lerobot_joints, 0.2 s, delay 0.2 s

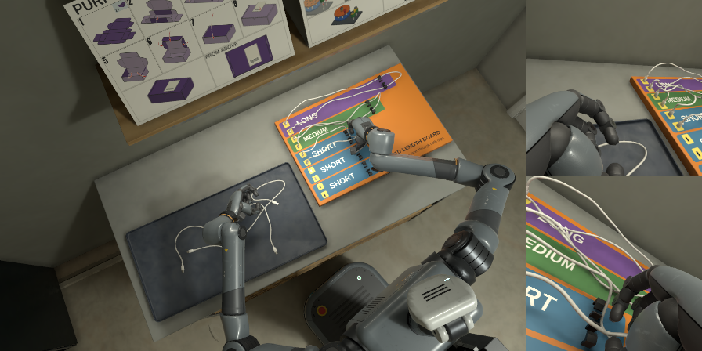R joints 16 70 -34 113 30 -66 73, 570 -356 51, 1 3 -100, 91 -41 -1, 7, tips 17 30 108, 25 63 109, 6 44 75, -13 40 66. L joints 37 49 -35 97 90 -55 34, 599 79 114, -35 -68 -64, -93 32 18, 9, tips 17 -28 107, 26 -65 109, 6 -44 75, -13 -40 67. Torso joints 649. Base. Camera 286 218 1508, 25 -14 -96, -63 -77 -5
{"right_j1.pos": 15.7, "right_j2.pos": 69.6, "right_j3.pos": -33.9, "right_j4.pos": 113.4, "right_j5.pos": 30.4, "right_j6.pos": -66.4, "right_j7.pos": 73.1, "right_grip.pos": 7, "right_thumb_x.pos": 17.2, "right_thumb_y.pos": 29.9, "right_thumb_z.pos": 107.7, "right_index_x.pos": 25.4, "right_index_y.pos": 62.9, "right_index_z.pos": 108.9, "right_middle_x.pos": 5.6, "right_middle_y.pos": 44.1, "right_middle_z.pos": 74.9, "right_ring_x.pos": -13.1, "right_ring_y.pos": 40.2, "right_ring_z.pos": 66.4, "left_j1.pos": 36.7, "left_j2.pos": 48.8, "left_j3.pos": -34.9, "left_j4.pos": 97.1, "left_j5.pos": 90.0, "left_j6.pos": -54.9, "left_j7.pos": 34.3, "left_grip.pos": 10, "left_thumb_x.pos": 17.2, "left_thumb_y.pos": -28.2, "left_thumb_z.pos": 107.2, "left_index_x.pos": 25.6, "left_index_y.pos": -64.7, "left_index_z.pos": 108.7, "left_middle_x.pos": 5.6, "left_middle_y.pos": -43.6, "left_middle_z.pos": 75.0, "left_ring_x.pos": -13.1, "left_ring_y.pos": -40.3, "left_ring_z.pos": 66.7, "t1.pos": 649.0, "forward.pos": 0.0, "left.pos": 0.0, "turn_left.pos": 0.0}

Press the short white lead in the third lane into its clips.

{"right_j1.pos": 7.4, "right_j2.pos": 73.2, "right_j3.pos": -26.8, "right_j4.pos": 112.9, "right_j5.pos": 38.6, "right_j6.pos": -50.5, "right_j7.pos": 69.2, "right_grip.pos": 7, "right_thumb_x.pos": 17.1, "right_thumb_y.pos": 30.1, "right_thumb_z.pos": 107.6, "right_index_x.pos": 26.0, "right_index_y.pos": 63.1, "right_index_z.pos": 109.2, "right_middle_x.pos": 5.6, "right_middle_y.pos": 44.1, "right_middle_z.pos": 75.0, "right_ring_x.pos": -13.3, "right_ring_y.pos": 40.2, "right_ring_z.pos": 66.5, "left_j1.pos": 36.7, "left_j2.pos": 48.8, "left_j3.pos": -34.9, "left_j4.pos": 97.0, "left_j5.pos": 90.1, "left_j6.pos": -54.9, "left_j7.pos": 34.2, "left_grip.pos": 10, "left_thumb_x.pos": 17.2, "left_thumb_y.pos": -28.1, "left_thumb_z.pos": 107.2, "left_index_x.pos": 25.4, "left_index_y.pos": -65.1, "left_index_z.pos": 109.2, "left_middle_x.pos": 5.6, "left_middle_y.pos": -43.6, "left_middle_z.pos": 75.1, "left_ring_x.pos": -13.3, "left_ring_y.pos": -40.3, "left_ring_z.pos": 66.8, "t1.pos": 649.0, "forward.pos": 0.0, "left.pos": 0.0, "turn_left.pos": 0.0}
